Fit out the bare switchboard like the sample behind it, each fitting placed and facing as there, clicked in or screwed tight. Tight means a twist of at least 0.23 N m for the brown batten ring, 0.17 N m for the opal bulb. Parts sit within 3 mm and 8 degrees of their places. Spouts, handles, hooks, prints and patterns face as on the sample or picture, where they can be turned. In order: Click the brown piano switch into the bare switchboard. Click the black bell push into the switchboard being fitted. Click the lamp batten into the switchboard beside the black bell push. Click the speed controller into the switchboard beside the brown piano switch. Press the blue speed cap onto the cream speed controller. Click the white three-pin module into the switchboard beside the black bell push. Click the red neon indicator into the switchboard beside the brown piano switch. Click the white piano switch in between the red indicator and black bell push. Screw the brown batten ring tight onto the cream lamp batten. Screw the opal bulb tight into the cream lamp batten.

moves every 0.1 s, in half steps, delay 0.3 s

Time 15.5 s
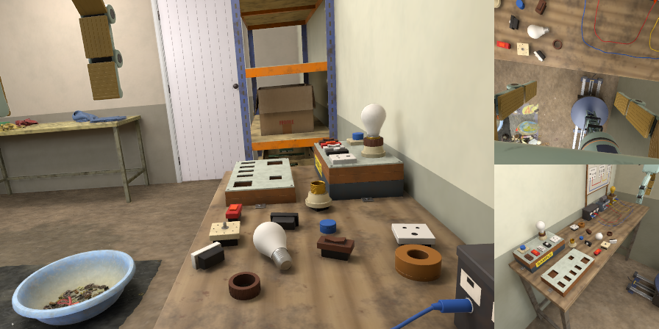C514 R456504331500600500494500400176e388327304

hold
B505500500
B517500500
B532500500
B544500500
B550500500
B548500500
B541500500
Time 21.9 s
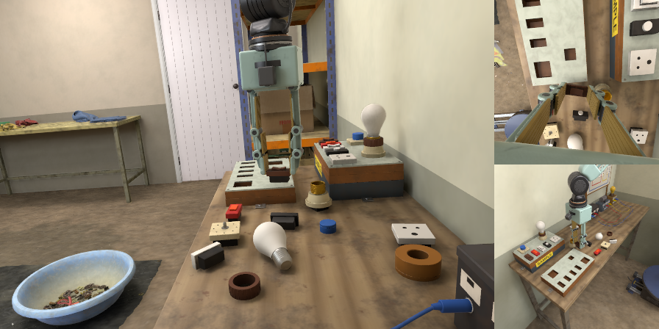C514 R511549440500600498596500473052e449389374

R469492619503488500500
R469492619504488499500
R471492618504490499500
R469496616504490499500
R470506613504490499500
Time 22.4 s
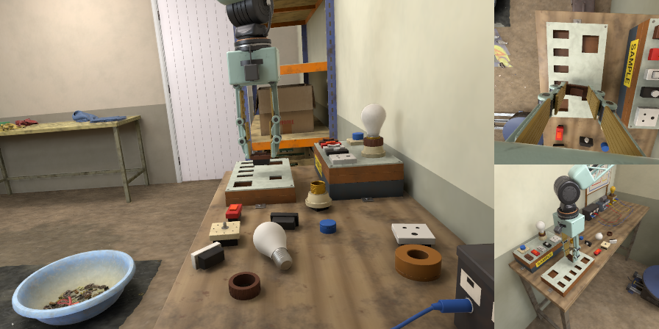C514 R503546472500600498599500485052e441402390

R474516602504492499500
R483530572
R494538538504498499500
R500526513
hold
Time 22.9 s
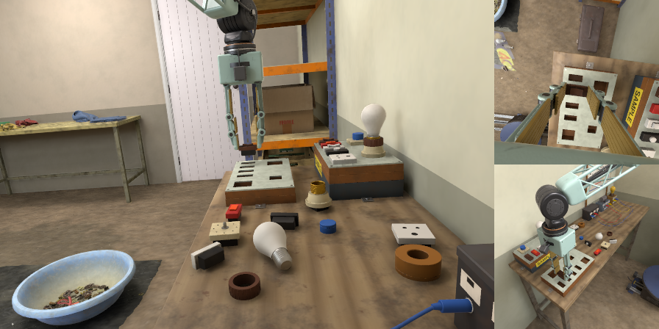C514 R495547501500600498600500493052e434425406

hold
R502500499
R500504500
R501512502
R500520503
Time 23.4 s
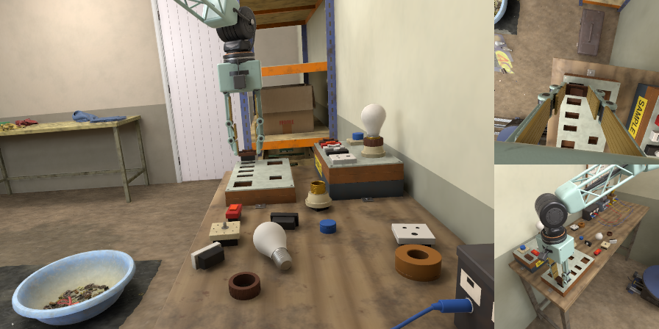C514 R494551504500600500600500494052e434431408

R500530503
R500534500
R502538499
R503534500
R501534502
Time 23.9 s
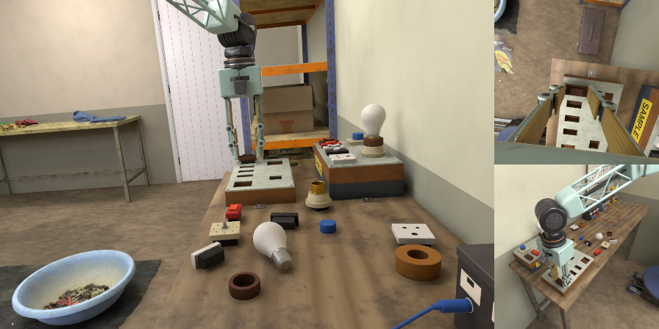C514 R494556504500600499600500494052e434435409

hold
hold
R503516500
R503500500
R503496500
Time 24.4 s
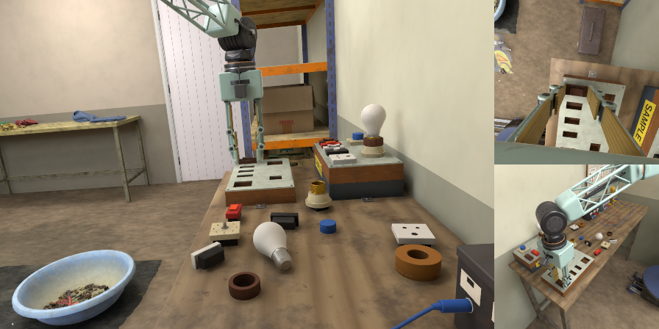C514 R494557504500600500600500494052e435437410

hold
hold
R503496500502500499510
R503496500502500499508
hold
hold
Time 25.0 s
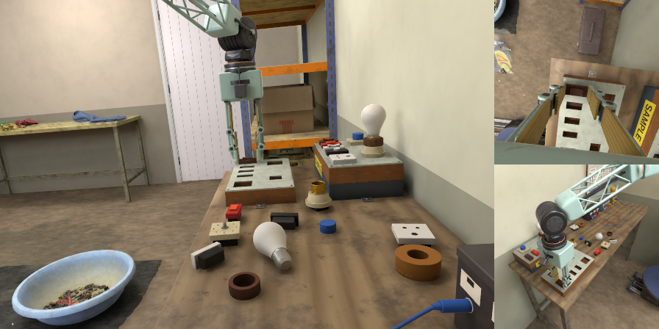C514 R494557504499600500600500494052e435436409

hold
hold
R500490497
R501472492
R505464465496502501500
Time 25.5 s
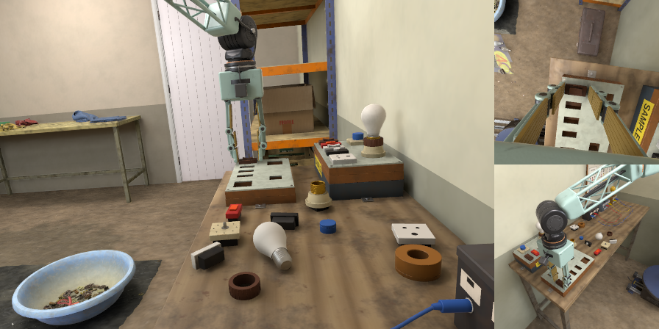C514 R494557504500600500600500494060e435435409

R516474426487506503500
R522492396482506504500
R525500383481506505500
R524500382480508503510
R525504383477508503500
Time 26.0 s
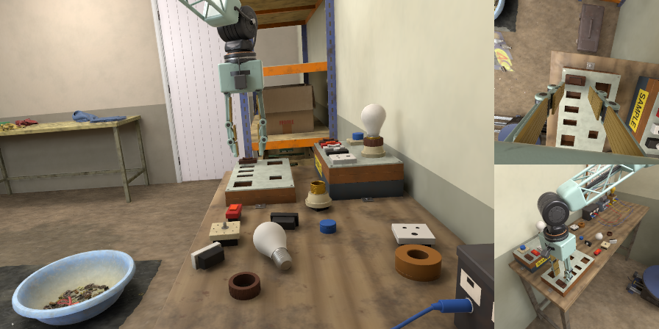C514 R496551496500600497600500492060e435426406

R525506380475506504500
R527504382477506503500
R525504383477506503500
R524504382477506503500
R525506383477506503500
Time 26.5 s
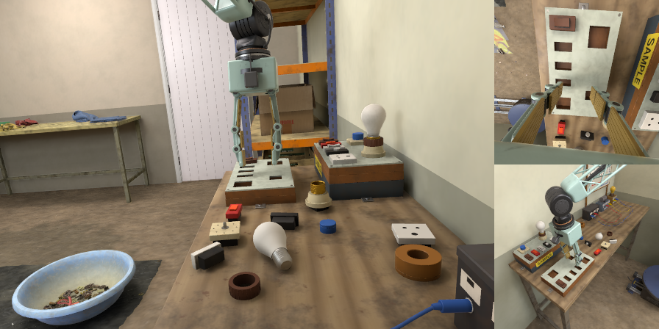C514 R502552465497598481599501486070e442415397

R527504382477506503500
R523506385480508503500
R523510387480508503500
R519516408484506502500
R512526444488504504500
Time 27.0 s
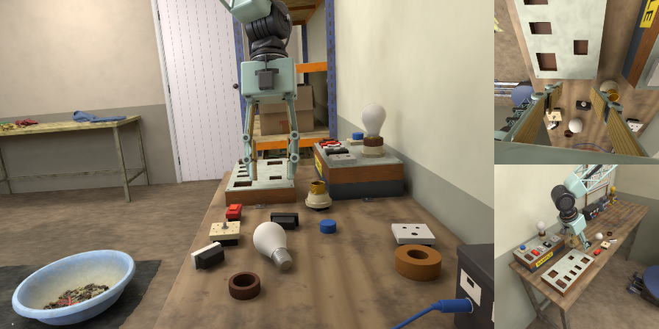C514 R509553434493593465598500480070e449410388

R506524472491502502500
R504514489
R500502497
hold
hold
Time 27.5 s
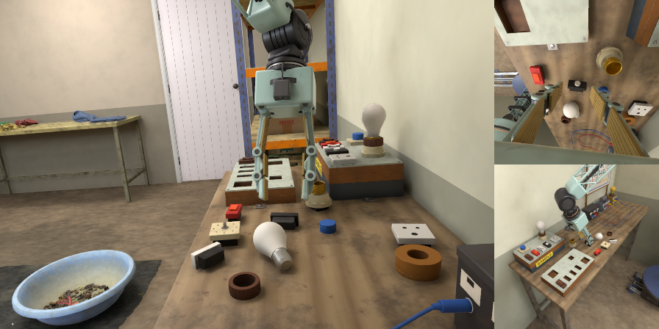C514 R513557414488589457597501475070e456412383

hold
R500516500
R498534501500498500500
R500542500
R500536500500500500473
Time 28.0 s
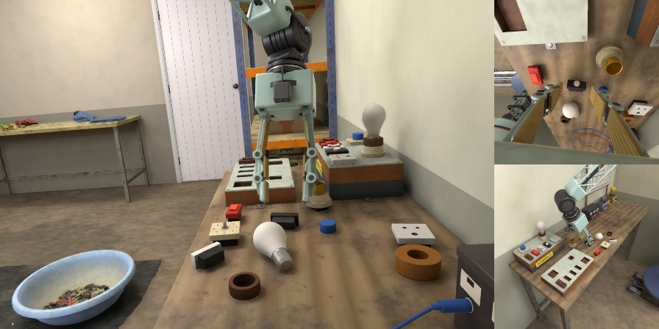C514 R513558414489589455597500475070e456413384

R501522502
hold
R500500500
hold
hold
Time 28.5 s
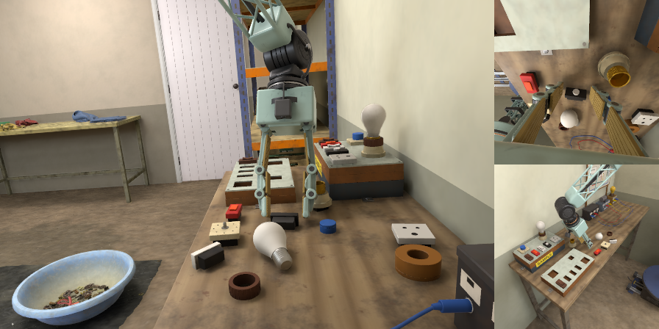C514 R513566414489589455597500476067e457419385

hold
hold
hold
R498478501502498496500
R498456504505496491500
R492442522512490480500
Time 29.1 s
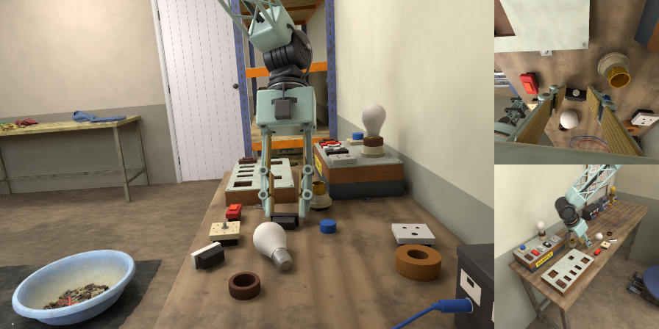C514 R513566414489589455597500476052e457419385

R489444537519486472500
R479448550525482467500
R476456560534480466500
R474468567540480471500
R474476567545480477500
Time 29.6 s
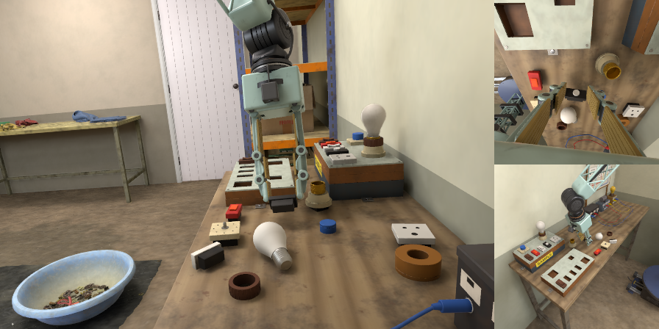C514 R512556418503593463598489481052e449401383

R474480567550482486500
R474482564552482492500
R478484553547486498500
R485492532531492504500
R494496515518496504500
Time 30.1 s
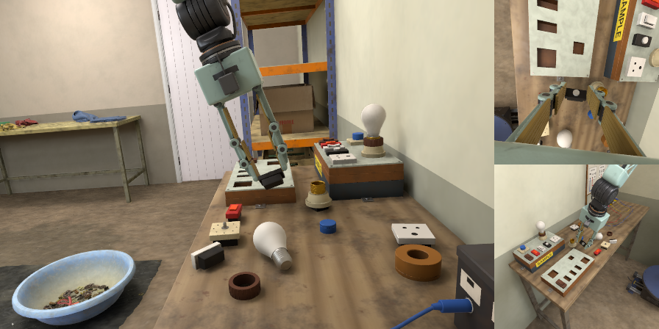C514 R505548436532595500594468490052e432376378

R495502509512496503500
R496500511512496503500
R496498511511498501500
R497498510511498501500
R496498511511498501500
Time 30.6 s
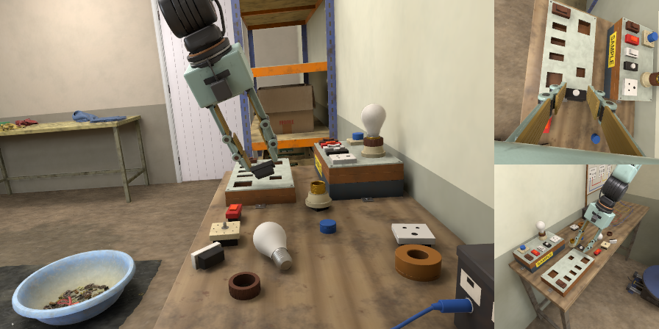C514 R501545444531591527595471489052e432370372

R492498512510496503500
R490498513510496503500
R488498514514496504500
R487492538530494509500
R473496560546488517500
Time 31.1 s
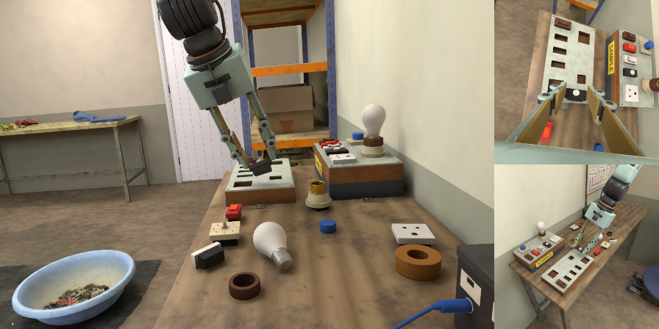C514 R501544448530588537596473489052e434369370

R469506573555484525500
R467524572555482528500
R478538546541488523500
R489538519525492516500
R498524501
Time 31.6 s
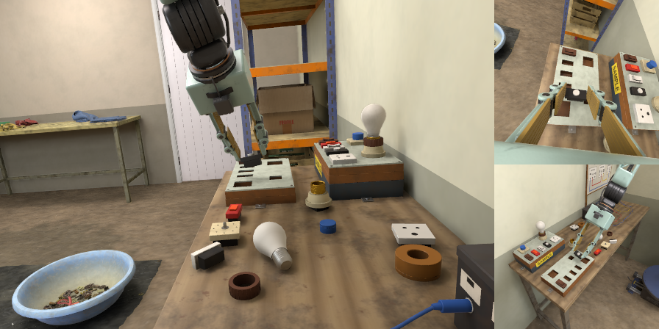C514 R495543460518577562598486489052e441374368

hold
R499502498
hold
hold
hold
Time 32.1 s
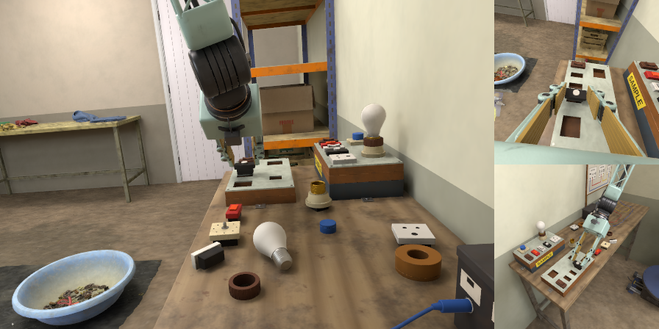C514 R492550466505564577600500494052e453388369

R498510501
R498520501
R498528501
R498530501
R501534507
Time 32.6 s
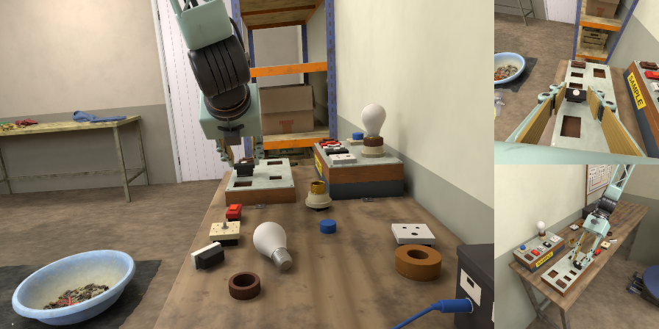C514 R492551466505565576600500494052e453388370

R502528509
R502528509
hold
hold
R501512507
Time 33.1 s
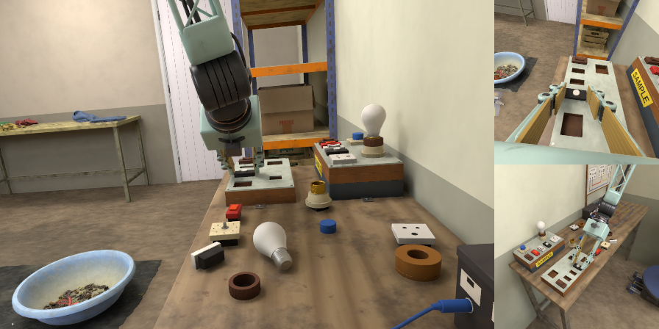C514 R492556466505564577600500494052e455393371

R501498502
R501496502
R501494502
hold
hold
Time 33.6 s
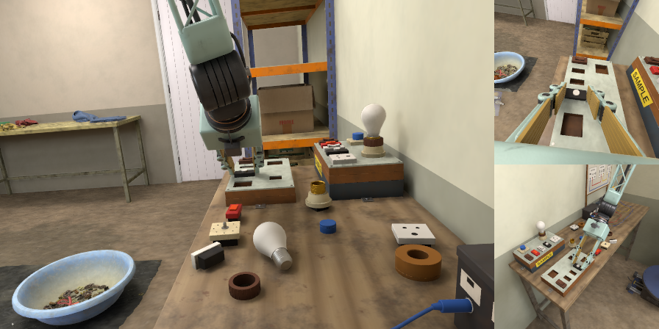C514 R492556466505564577600500494052e455392371

R501494502500500500510
R500494500500500500508
hold
R500500500
R503492498
R507470492500502500500
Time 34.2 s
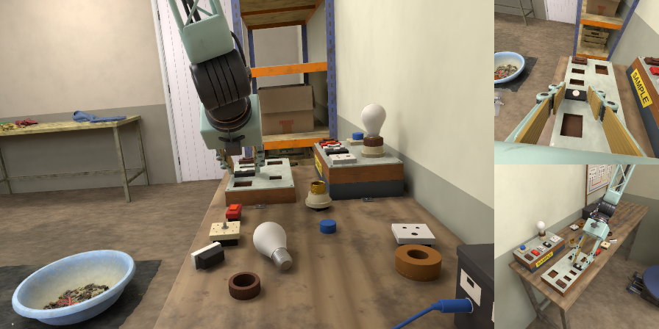C514 R492555466505564577600500494061e454392371

R526460472500510500500
R555470444498520501500
R576484422498528501500
R583490411498534501500
R584492410498536501487
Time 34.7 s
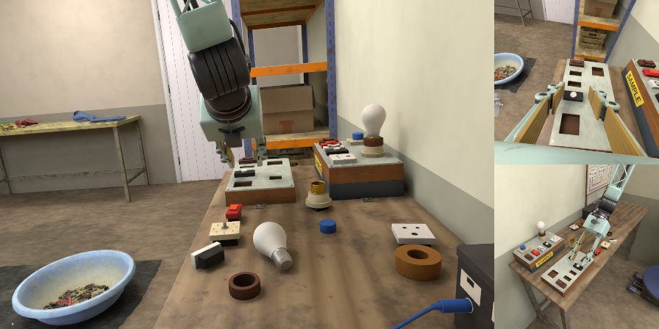C514 R494550464507564576600500491060e453387368

R584496410496536501500
R586498412494536499500
R583500414496534498500
R569508430496526498500
R544520455496518498500
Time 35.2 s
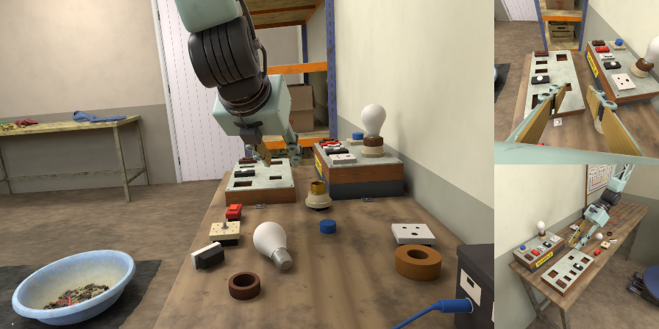C514 R516547441528565571593501462047e459382356

R521520481
R508512494
hold
hold
hold
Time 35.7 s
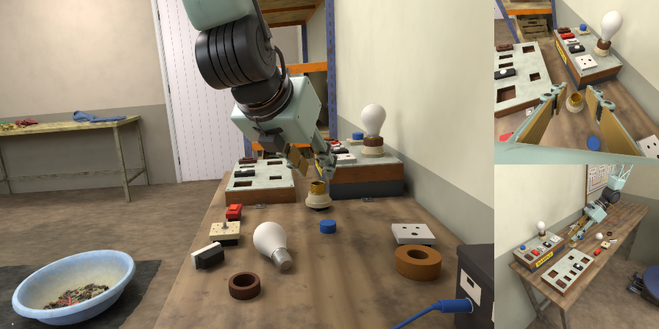C514 R530550425540567563584501446047e463382350

hold
R500514503
R500526503
R500532503
R500526500500500500473
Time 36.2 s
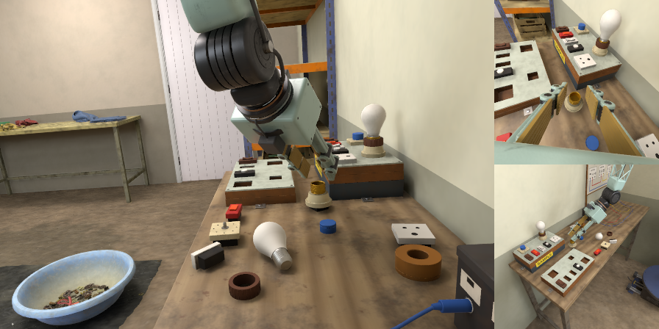C514 R531550425541567562584500445047e463383351

R500518500
R500510500
hold
hold
hold
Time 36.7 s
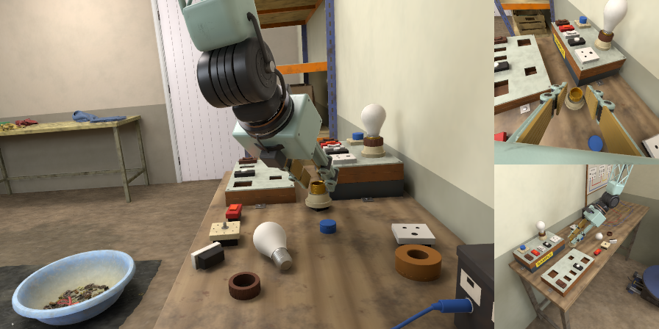C514 R531557425541567562584500445042e466388353

hold
hold
R500478500500504500500
R497456505502506499500
R485440520499514496500
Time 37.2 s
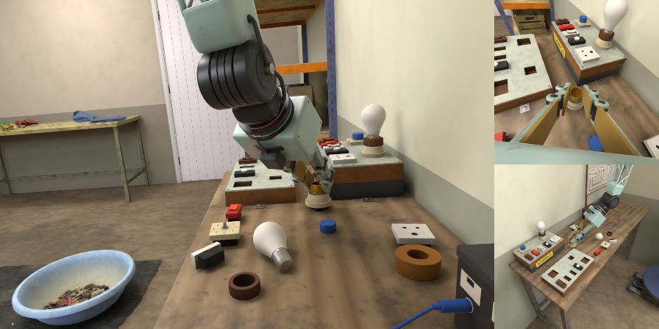C514 R531557425541567562584500445029e466388353

R477438539498524494500
R469450550496528495500
R465462553496530495500
R465478556496530495500
R465482556498530497500
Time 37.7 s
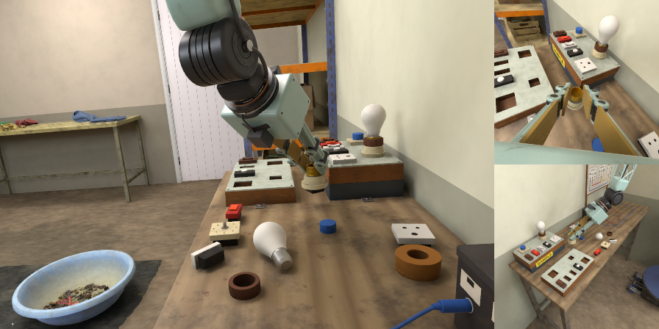C514 R528546430548566558578499437029e456379356

R463484557499530498500
R461486557501530502500
R458488564502528503500
R455494566502526503500
R464506551502518503500
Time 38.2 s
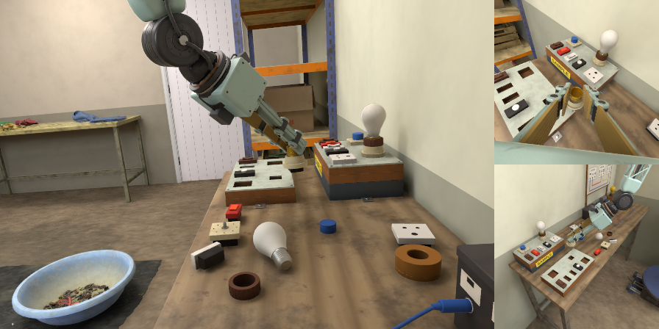C514 R519539444562566542559496419029e436375373

R478516533503510500500
R493514513
R498504504503498500500
hold
hold
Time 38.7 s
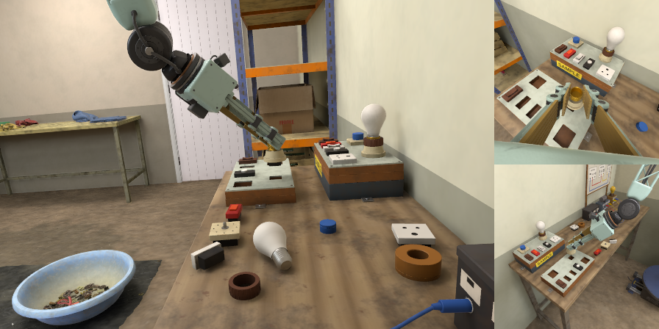C514 R510539458568567530542499409029e423378386

R501510502498498501500
R500518500500496500500
R500522500500494500500
R500520500500494500500
R500518500500494500500
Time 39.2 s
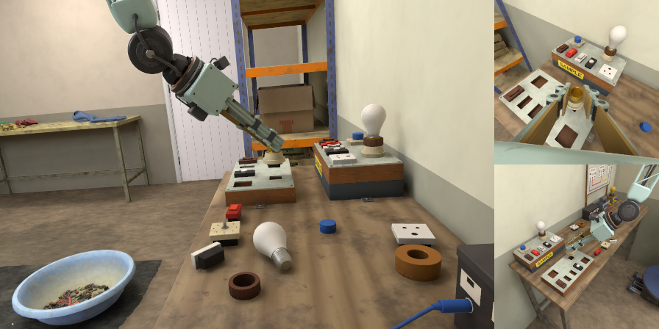C514 R509540458567567532543500410029e423378387

R500518500500494500500
R500520500
R499522498501498502500
R500516500
hold
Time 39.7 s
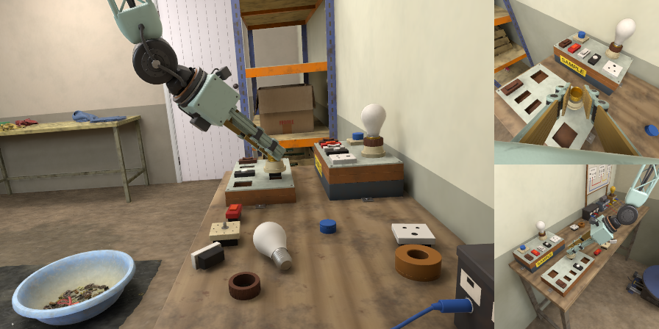C514 R510546458566567535548500412029e426382388

hold
hold
R500510500
R503520500
R505526503
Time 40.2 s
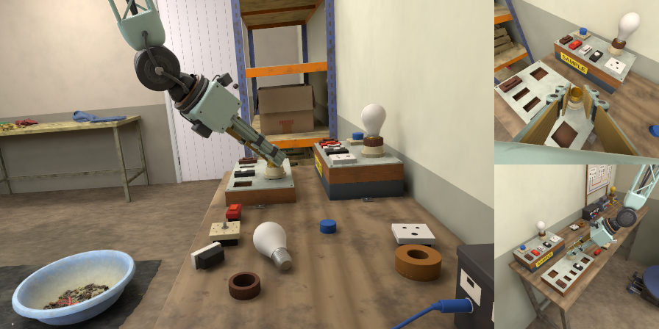C514 R510549458565567536548500412029e428384388

R507528505
R507530505
hold
hold
R504512502
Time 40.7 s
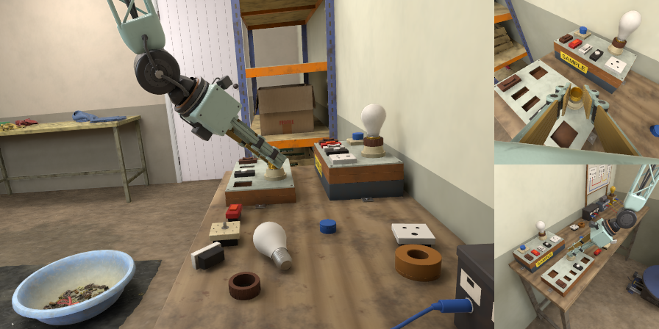C514 R510550458565567536548500412029e428386389

R500498500
R500494500
hold
R500494500
hold
